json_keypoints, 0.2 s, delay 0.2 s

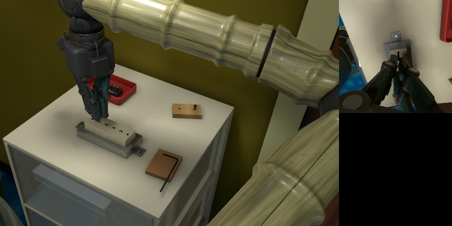R 490 67 963, -4 -9 -99, 89 -45 0, 5. Camera 15 -325 1446, 71 33 -63, 47 -88 7
{"arm": {"points": [495.6, 77.6, 1082.7, 479.1, 72.3, 963.3, 501.8, 60.9, 963.3]}}

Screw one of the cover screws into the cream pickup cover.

{"arm": {"points": [495.5, 78.2, 1071.9, 481.1, 71.9, 952.5, 499.3, 62.8, 952.6]}}
